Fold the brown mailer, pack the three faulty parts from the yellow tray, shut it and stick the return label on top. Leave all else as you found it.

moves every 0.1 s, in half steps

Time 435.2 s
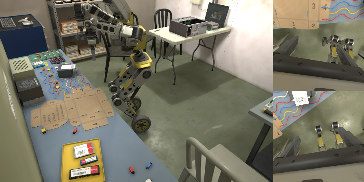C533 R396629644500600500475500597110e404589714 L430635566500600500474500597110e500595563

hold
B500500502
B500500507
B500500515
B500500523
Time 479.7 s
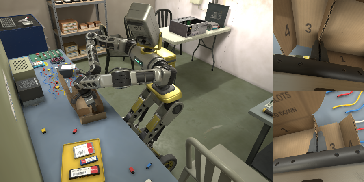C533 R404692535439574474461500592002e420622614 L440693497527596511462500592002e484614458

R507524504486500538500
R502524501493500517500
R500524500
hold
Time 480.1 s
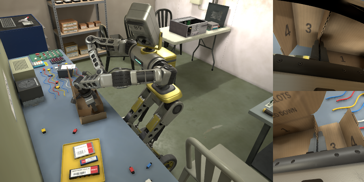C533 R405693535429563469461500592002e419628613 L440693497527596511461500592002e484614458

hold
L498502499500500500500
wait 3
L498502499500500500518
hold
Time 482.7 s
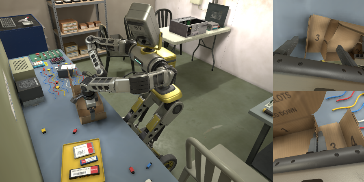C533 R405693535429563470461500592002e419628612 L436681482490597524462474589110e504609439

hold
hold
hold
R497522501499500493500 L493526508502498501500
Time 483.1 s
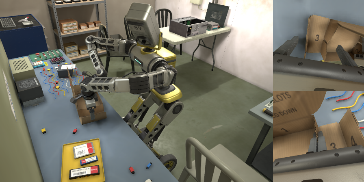C533 R405693535429563469461500592002e419628612 L435681482490597524462474589110e504609439

R497522501498500492500 L490550517503498502500
R497522501494500490500 L489562524504498500500
R497520501494500490500 L486556524503498502500e475522511
L486536529
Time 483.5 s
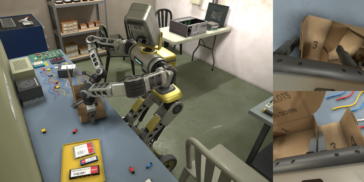C533 R405693535430563467461506592002e420629615 L433693487488596526462471588110e499614441

L486512529502500501500
L489494519506500501500
L495482509511500504500
R501522498504498497500 L493464512518500508500
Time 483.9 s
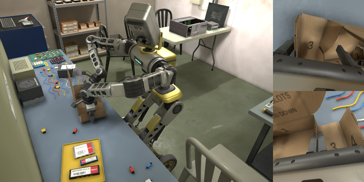C533 R404693535430563467462505592002e420629615 L432691490487594531462466586110e498615441

R501522498506498497500 L492452518522500510500
R501522498508498498500 L487450527525500512500
R501522498508498498500 L483454534527502513500
R500522500506498497500 L481464538528502511500
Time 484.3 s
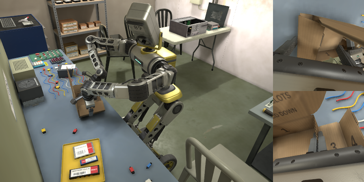C533 R404693535429564470461500592002e419628613 L430681495480586546465450579110e503617438

R500522500 L482472536526500510488
L487482527522500510500
L492492518520500509465
L497510501517500507500e510524490
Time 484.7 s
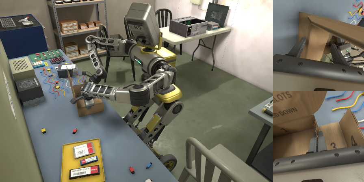C533 R404693535429564470461501592002e419628613 L428679499475577558468437571069e505621436

L501520494513500505486
L501518494
L498510503500500500494
L497512505485502494500
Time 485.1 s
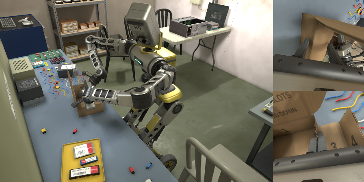C533 R404693535429564471462500592002e419628612 L429681497474576559469436570052e507624434

L496512507472500489493
L497516505462494495500
L497518505457488503493
L496522503455486511500
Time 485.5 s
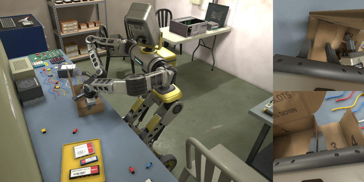C533 R404693535429564471462500592002e419628612 L429683497473591532463460584041e501612440

L496524503454488518495
L499528502452488521500e466432568
L499530502452490524495e460458567
L500528500453494526500e460492551
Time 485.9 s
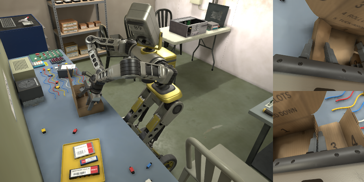C533 R404693535429564471462500592002e419628612 L429687496458590495460486591033e494598453

L498524499455496527490e457512545
L500520496463496530493
L499518497476498530490
L500518491489500519500
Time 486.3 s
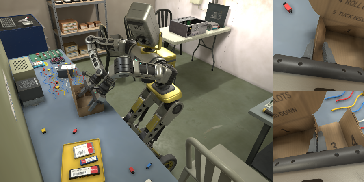C533 R404693535429564471462500592002e419628612 L430690495441576473459500591021e487600461

L502516488496500507483
L502520488500500500500
L501522489
L500522491
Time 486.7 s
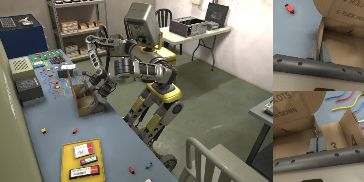C533 R404693535429564471462500592002e419628612 L430691494438574473460500592010e487601460

L499524493
L501530494
L501536494
L500538496
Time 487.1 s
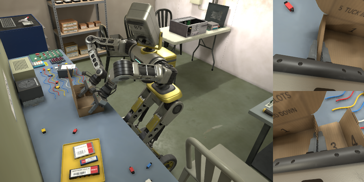C533 R404693535429564470462500592002e419628612 L431694493438574473460500592009e486603460

L498536495500500496497e492532493
L499538497500500496503e493538487
L499544497e491540491
L497542496501502498495e492534493
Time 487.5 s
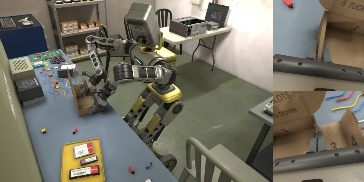C533 R404693535429564470462500592002e419628612 L431696494440576474460499592010e486607458

Le490526501
L497534494496500503500
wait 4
L497536494
hold
L497538494
hold
hold
hold
L497540494
L497542494
L497544494
hold
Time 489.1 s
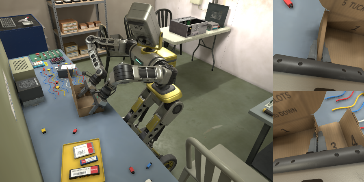C533 R404693535429564470462500592002e419628612 L431696494441576474459499591009e486607458

hold
hold
L497546494
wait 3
L498530492495500502497
L499516490493500501497
L499512490490502501497
L498512487
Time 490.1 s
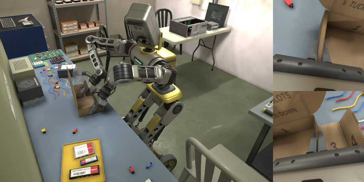C533 R404693535429564470462500592002e419628612 L431696493442577473460502591008e486607459

L498518487492500502500
L498526487
L499534486
L499538486
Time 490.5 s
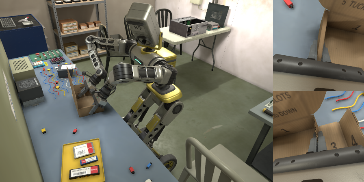C533 R404693535429564470462500592002e419628612 L431696493442577473460502592008e485607459

L499540486
hold
hold
L499540486
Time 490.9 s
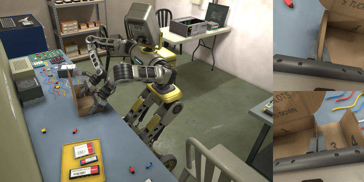C533 R404693535429564470462500592002e419628612 L431696493442577473460502591008e485607459

L499542486490500501500
L500546484
L500546484490500501507
L500548484
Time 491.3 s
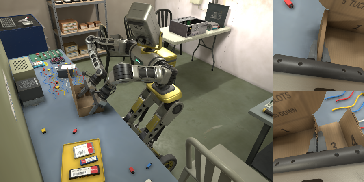C533 R404693535429564470462500592002e419628612 L431696493442577472460503592009e485607459

hold
hold
hold
hold
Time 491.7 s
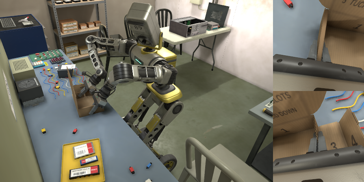C533 R404693535429564470462500592002e419628612 L431696493443577473460503592009e485607459

R497504498501500498500
hold
hold
hold
R497504498500500500518
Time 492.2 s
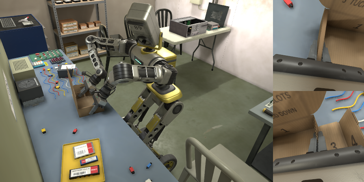C533 R404693535429564471462500592002e419628612 L431696493443577472460503592009e485607459

hold
R497506498
hold
R500490500501498498507 L499544486
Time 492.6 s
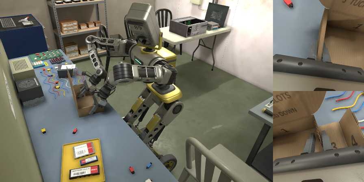C533 R404693535429564470462500592020e419628612 L431696493443577472460503592009e485607459

R510450503502498497500 L499540486493500505500
R513422510501498489522 L498536487
R508428518505498471500 L497530489493500508500
R502452524508494449523 L497524489495500509500
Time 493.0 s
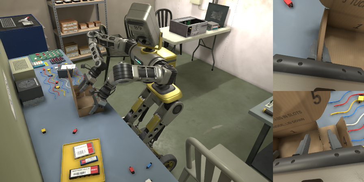C533 R407680538436571471460502592049e422620620 L431696493443578473460503592009e485607459

R500474525508492436500 L496520491
R499486527507492430524 L496514491495500509500
R500492528509490427500 L495510493497500510500
R500502530509490431513 L495506493497500510500
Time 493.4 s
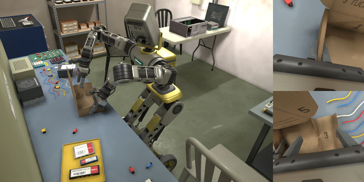C533 R406676544480594473459517590096e427616629 L431696494443578474460501592009e486607458

R498528533506492444500 L494502494498500508500
R497542530505494459500 L494500494498500508500
R498530520503496479500 L494500494
R502510505
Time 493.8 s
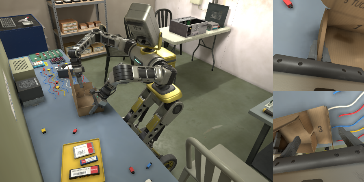C533 R406681549511597476462526589110e426620629 L431695494441576474460500592009e486607457

R502502501500500500500
hold
R500512496
R502534488498500499500 L498504495503498504500
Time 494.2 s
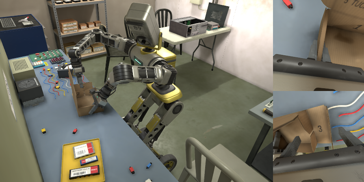C533 R406682549511596476462526589110e426620629 L431695494440576474460500592009e486607458

R505554480497500498500e491510483 L498504495506498506500
R506562476497500498500e488516480 L498504495506500506500
R507550474496498500500e488518480 L497502496503500506500
R511528472e489512478 L497502496502500505500
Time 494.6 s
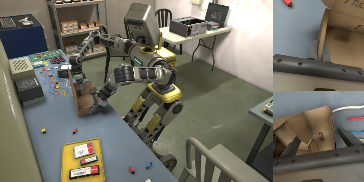C533 R407693545512596474462529588110e424623625 L431695493439576478460495592009e487607455

R511504472496500500500e494498483
R508486482493502496500e500500500
R503472490487500495500e506504515
R503462490482500492500e509502521 L497504498495498502500
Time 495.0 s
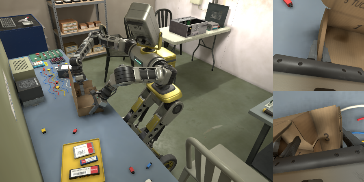C533 R409691541514594469462534586110e423624625 L431695493439576478460494591009e488608455

R507456483478500490500 L497504498491500500500
R511454476476500489500 L497504498489500499500
R515458469475500488500 L496504500491500500500
R515464465475500488500
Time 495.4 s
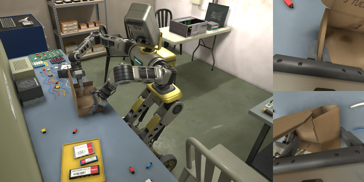C533 R411682537520587454465550579110e425624629 L431695493441577474460500591009e486607457

R514474467476500489488
R511484476480500491500
R505498487482500492465
R497514505485500494500
